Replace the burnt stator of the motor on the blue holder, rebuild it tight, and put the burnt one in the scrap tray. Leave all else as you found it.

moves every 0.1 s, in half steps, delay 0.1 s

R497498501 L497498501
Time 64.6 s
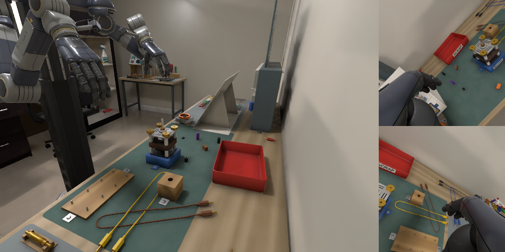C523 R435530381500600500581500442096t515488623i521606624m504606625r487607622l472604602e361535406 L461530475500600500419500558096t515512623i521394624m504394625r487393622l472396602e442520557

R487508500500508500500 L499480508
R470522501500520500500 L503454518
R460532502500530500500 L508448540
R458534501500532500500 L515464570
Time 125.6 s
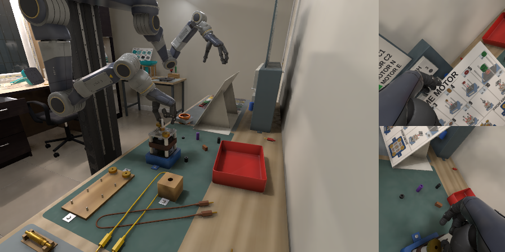C523 R478567418501600500595499530006t501539619i516575625m506543574r490540566l479540559e387551423 L534518520499600500419499558096t515512623i521394624m504394625r487393622l472396602e467521565

R468498494t524482505
R480504498t528482504
Rt515488501
Rt495495501
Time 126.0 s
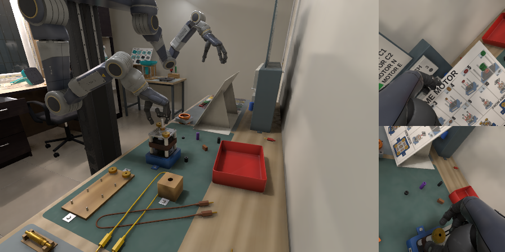C523 R473567417500600500595500530023t528521624i516575625m506543574r490540566l479540559e384550424 L533518521500600500419500558096t515512623i521394624m504394625r487393622l472396602e467521565

Rt487500501
Rt487502500
hold
R496498501
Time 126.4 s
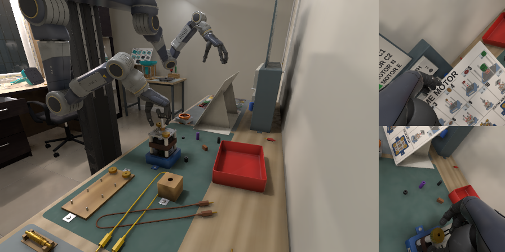C523 R474567416500600501596500529025t516519624i516575625m506543574r490540566l479540559e384550424 L534518520500600500419500558096t515512623i521394624m504394625r487393622l472396602e467521565

Rt499500500
R504500501
R514502502
R523502501
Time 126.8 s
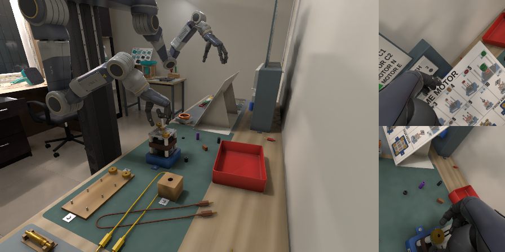C523 R475567417500600500596500529025t515519624i516575625m506543574r490540566l479540559e385551424 L534518520500600500419500558096t515512623i521394624m504394625r487393622l472396602e467521565

R524502491
R526500485
R532498493t500505500
R530496510t500507500
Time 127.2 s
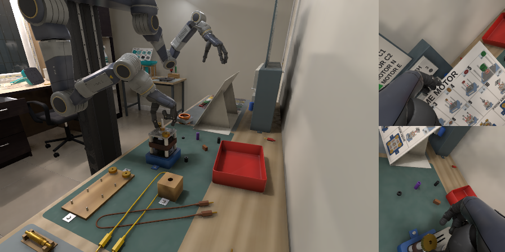C523 R480568415500600500596500529030t514514625i516575625m506543574r490540566l479540559e390550423 L533518520500600500419500558096t515512623i521394624m504394625r487393622l472396602e467521565

R520498528t502508499
R505498535t504508499
R486498536t506506500
R469500526t506501500
